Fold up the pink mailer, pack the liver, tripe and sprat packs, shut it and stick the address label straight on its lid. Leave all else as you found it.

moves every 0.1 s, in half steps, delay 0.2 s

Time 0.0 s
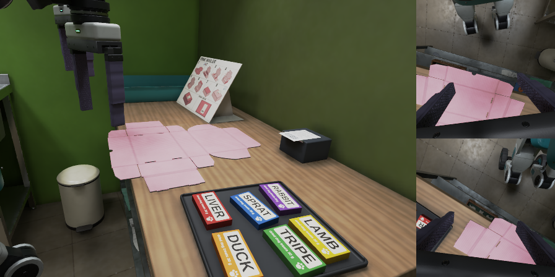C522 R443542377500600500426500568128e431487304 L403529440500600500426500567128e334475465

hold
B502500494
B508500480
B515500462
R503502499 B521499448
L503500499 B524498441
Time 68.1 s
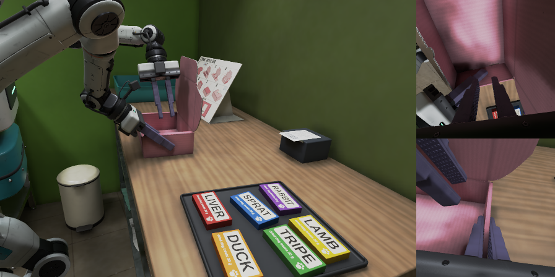C522 R471583436572564526534500406009e448490368 L468563445523589461594490532026e378502492

L517528475
L504510493
hold
L499500502500500500500
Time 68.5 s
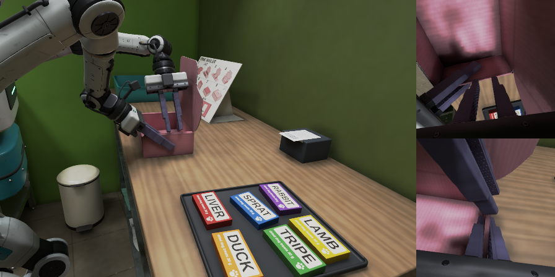C522 R472583436572564526534500406009e448490368 L474569436523589462594489532026e386507483

hold
L500500500
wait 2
R501500498
R499500496
hold
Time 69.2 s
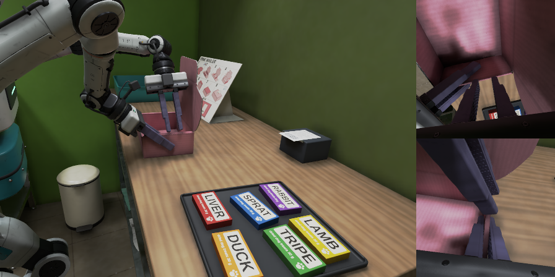C522 R471583436572564526534500406009e448490368 L474569436523589462594489532026e386507483

hold
L500504500
L497520503
R498502499 L494538509
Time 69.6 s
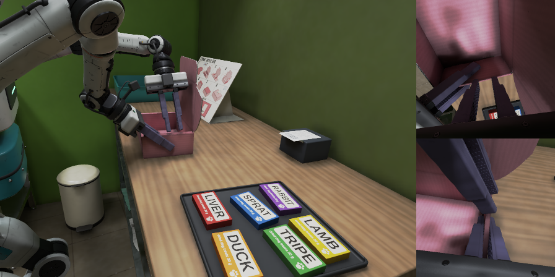C522 R471583435572564526534500406009e448490367 L474569436523589462594489532026e386507483

R496510499 L489554512
R494520498e514522502 L488570515
R492532498e519536505 L488574515
R490540497e516536508
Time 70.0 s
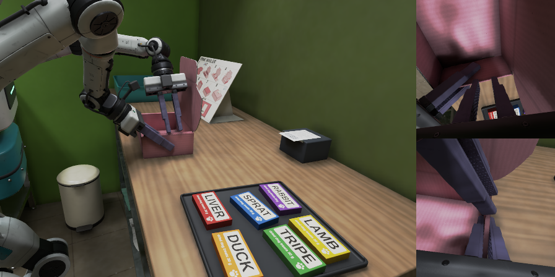C522 R471583435572564526534500406009e448490368 L474570436526588459594488533025e385508485

R491542496 L488568513
R489548495 L488570513
R487554495 L488574513
R487560495 L488574513
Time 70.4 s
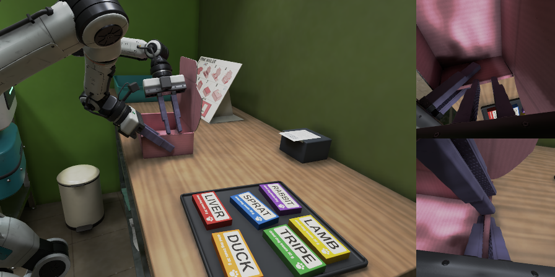C522 R471584436573564526533500406009e451494367 L473571437527587458593488533024e384509487

R487560495
hold
L489574512
hold
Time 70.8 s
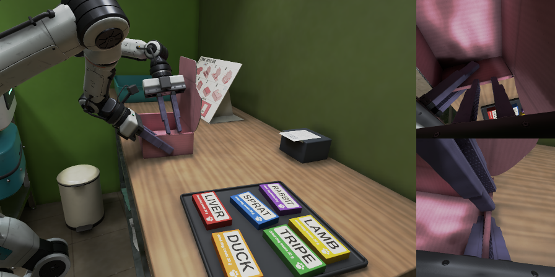C522 R471586435573564526533500406010e451496368 L473571437527586457593487534024e384510488

R491544496499498502521
R493530496
R496514499
R505506503499500502500 L507506504499500502500
hold
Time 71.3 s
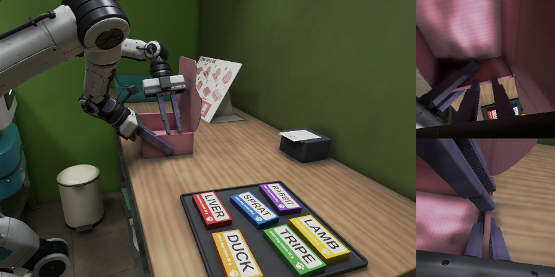C522 R471586435573564526533500406009e451496368 L473571437527586457593488534024e384510488

hold
R500498500
hold
R498496499
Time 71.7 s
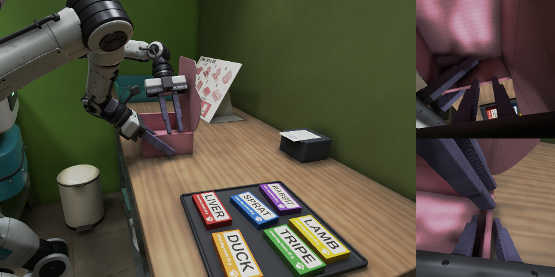C522 R471587436572565525533500406031e451496367 L474571438526585455593489534026e384511488

R487472495499500502500
R476450490498500508500
R462440486495500513500
R457434483493500521500e479454453 L496502501504500501500
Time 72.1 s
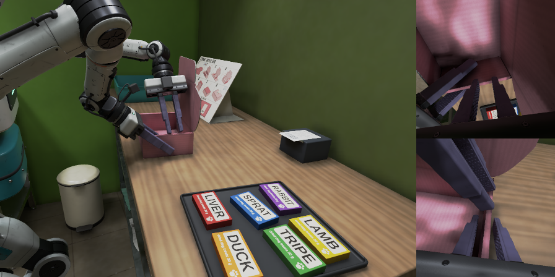C522 R470584435572565525533500406031e451494366 L474571438526586456593489534026e384510488

R458428485491500527500 L484482506510500503500
R468434489491500527500 L475468510515502506500
R483464494494500515500 L483476508
R496492499
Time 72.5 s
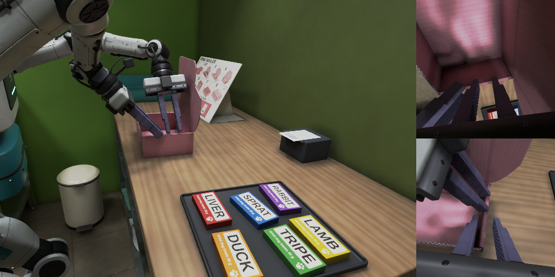C522 R462571432564574522533500406031e447485355 L473571438526587458593489534026e383508487

L501502504
hold
R512500495505496503488e502502476 L496500509503494503540
R544498482518486509500e521522402 L481504541507476512540
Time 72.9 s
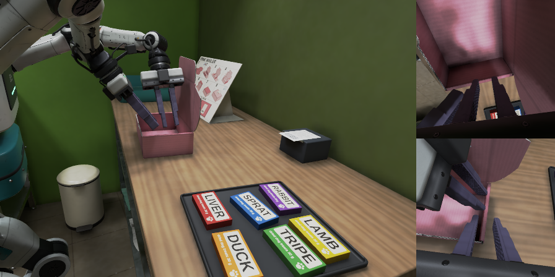C522 R459564431556580520534500406031e447483352 L471566439524590463594489532026e383504486

R570494469534474513500e532560337 L467504570511462520540
R578492462540470514500 L463514579515458522540
R578490462538470514500 L466524576515460522532
R587490469536472513500 L480554553508474517500
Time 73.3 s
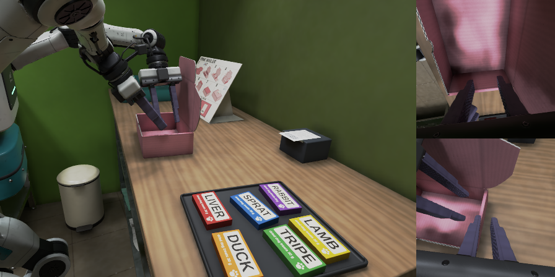C522 R468563428548580536543515411019e451489332 L467567448522593471588494547058e380501488

R595492475532476511500 L500588525504490507500
R603496492523484506500 L508596508501498502500
R605502511512492503500 L505578503
R573504538507492506500 L501560504
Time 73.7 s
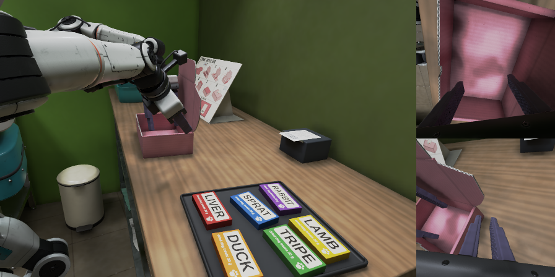C522 R486561421529570565557543429019e450511303 L462578459515597482577500564090e380502489

R531506562510490511500 L497548503
R498506572512488516500e527506555 L495540503
R477508571514488518500
R463504540509492513500
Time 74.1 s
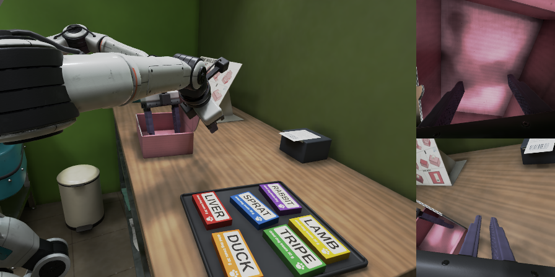C522 R502561428520565573558552438019e455515311 L463589460516597481577500564090e381508490

R450504508
R442504499
R443504496
R445504498
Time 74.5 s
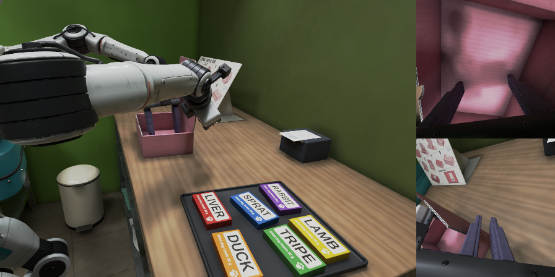C522 R495561435510561579557562445018e457517314 L463589460516597481577500564090e381508490

R444502508
R445502521
R454502533e503472521
R468502545
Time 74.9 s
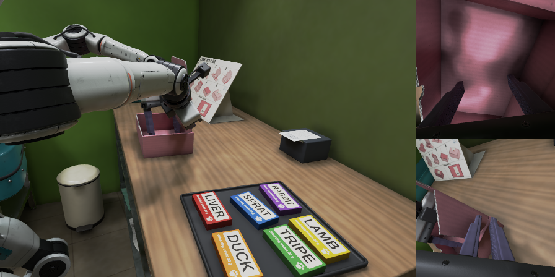C522 R484561435511561579557561445018e455515310 L463589460516597481577500564090e381508490

R482502553
R499502558
R514502557
R528504551
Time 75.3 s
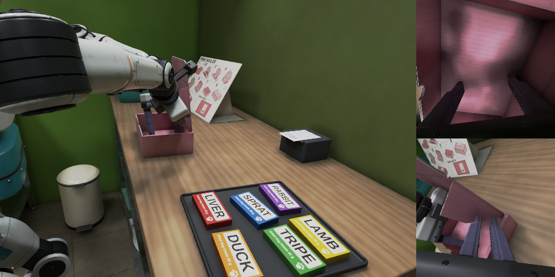C522 R477561443510561579556561445018e456509317 L463589460516597481577500564090e381508490

R534504542
R507504520
R462502496
R438502476e479464470
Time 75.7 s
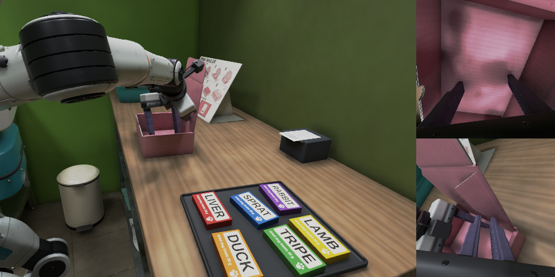C522 R481561453510562578556561445019e460509328 L463589460516597481577500564090e381508490

R434502460e476468459
R433504449e479492445
R436504446e483512438
R460504463e488516458
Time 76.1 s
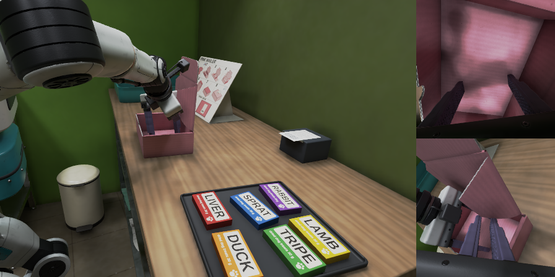C522 R470561448510561579557561445019e456504323 L463589460516597481577500564090e381508490

R487504488
hold
hold
hold
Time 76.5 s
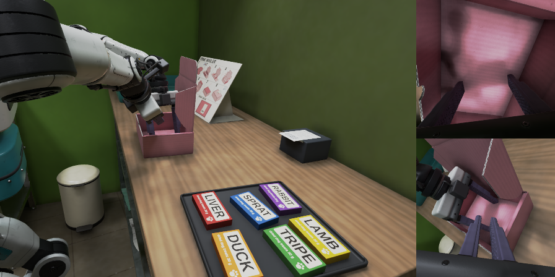C522 R460561440511561579557561445019e453506314 L463589460516597481577500564090e381508490

hold
hold
R507504504
R507506504
hold
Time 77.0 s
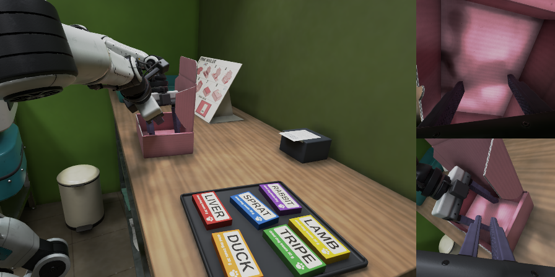C522 R460561440510561578557561445019e453506314 L463589460516597481577500564090e381508490

hold
R504502501
R504502501499502502540 L496534499502500501460
R504502501498506508540 L497508497502500501460
R501502498496512514540 L495474495501500502460
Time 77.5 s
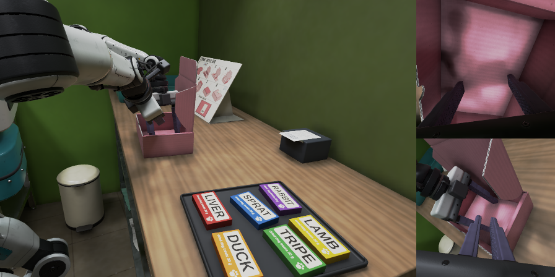C522 R461562440510561578557561445019e454506314 L463589460516597481577500564090e381508490

R499498496496516515540 L489424493502500501500
R497496495496516515540 L479386494501502498460
R497498497495516517530 L457396507496512493460
R499502498494516517500 L436422523491524485468
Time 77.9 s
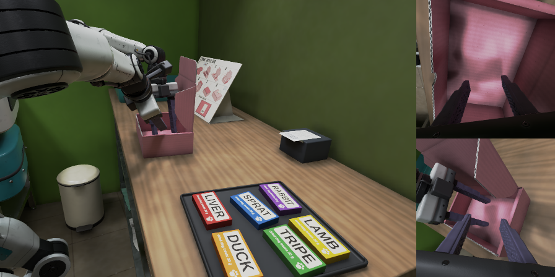C522 R461561440511564576545565439070e453505315 L461578459516597482577499564054e380503490

R497500497494516515500 L418448538491534479500e390482581
R497500495496516515500 L414468546492542475500e383506583
R497500495496516515500 L440484548501546473500e409524565
R499500498496516515500 L474492551511546472500e441526543
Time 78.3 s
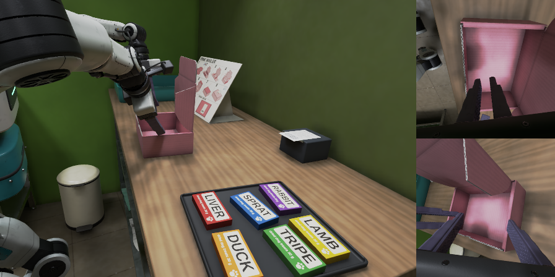C522 R460561439512568572528567431090e453502316 L446562465524593473587491548018e362495501

R497500495495514517500 L499498551517546473500e464522526
R497500495495514517500 L509500552522544473500
R497500495496516515500 L514502551524542473500
R497500495494516515500 L514502549524542473500
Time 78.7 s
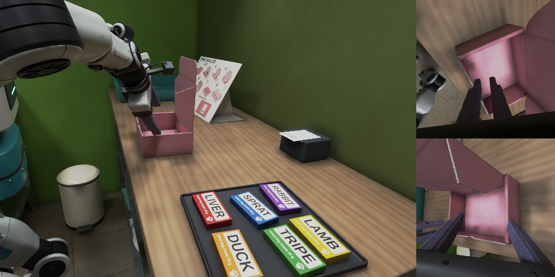C522 R460561438512572569513567427090e453500318 L441560475532590471594472518018e346500512

R497500497494516515500 L514500549524542471500
R497498497496516515500 L514500549524542471500
R497498495495516517500 L513500547524542471500
R497500495495516517500 L515498547522540471500
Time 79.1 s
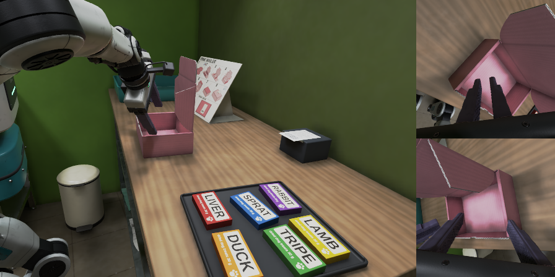C522 R459561437511576564494565424090e452498319 L445560488544586475584450477018e341505516

R497500497496514515500 L515498547522542471500
R497498497496514515500 L512500549524542471500
R497498495496516515500 L513498547524542471500
R497498495494516515500 L513498545524542471500
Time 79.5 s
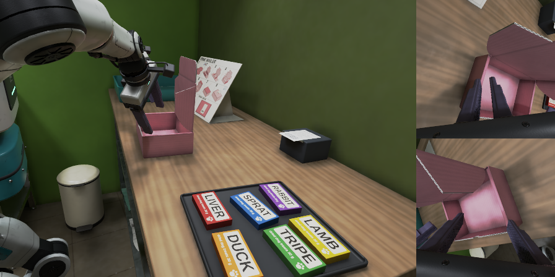C522 R458560436508579560477560424090e452497321 L448560498554580473558441444018e337512519

R497500497494516517500 L513498545524542471500
R497500497495516517500 L513498547524542471500
R495500495496516515500e497490505 L511498544524542471500
R496500499496518515500 L512500542522538473500
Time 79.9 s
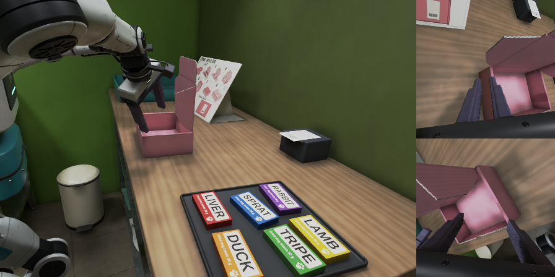C522 R457560435505582556460553425090e452496322 L450560508562572468524445420018e335519521

R500506525491530518500 L524500533513524483500
R505512551486542523500 L535504524
R505516561485548525500 L541504519
R505516561486550523500 L541504519
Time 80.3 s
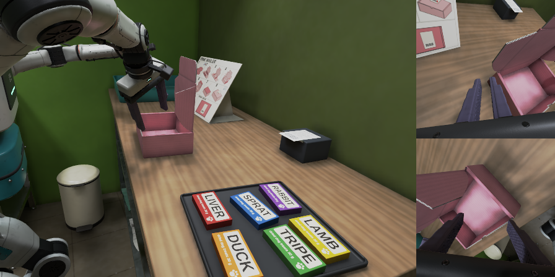C522 R457561439504586551439543433090e452493327 L455559516565566462496453412018e338525522

R503516561486552521500 L541502517
R502514563486552521500 L541504517
R503514561486550523500 L541504509498502499500
R503516559486550523500 L538504497496504501500
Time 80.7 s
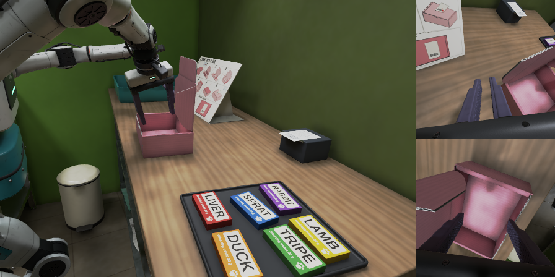C522 R458564452506592538412523459090e450487350 L464560520564566462496453412018e350525518

R505526559486548521500 L529504485493504502500
R506540555489542520500 L518502478491504502500
R509570536495526511500 L511502474491504502500
R512592516499510502500 L510500471491504504500
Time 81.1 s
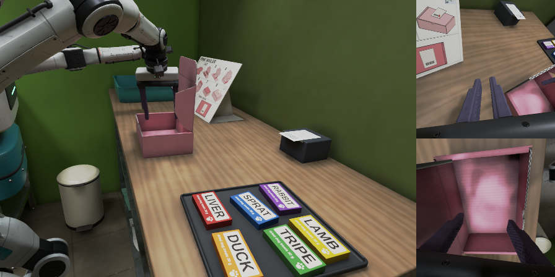C522 R459569466501597526400503493090e446490372 L471561519563565457494449414018e362526513

R511586505 L509500467491504504500
R506570502 L506500469491504502500
R501556496 L506500470491506502500
R498544493500500500500 L505500472491506502500
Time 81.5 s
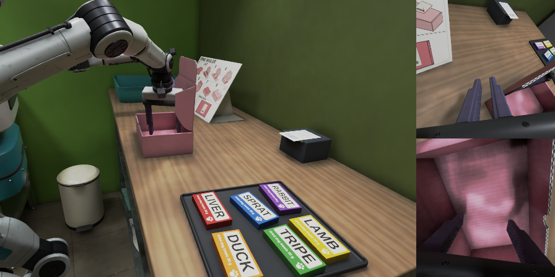C522 R461587469500597524400500501090e447500382 L473561512560563451493443418018e367527510

R500506500 L498500508502498499500
hold
hold
hold
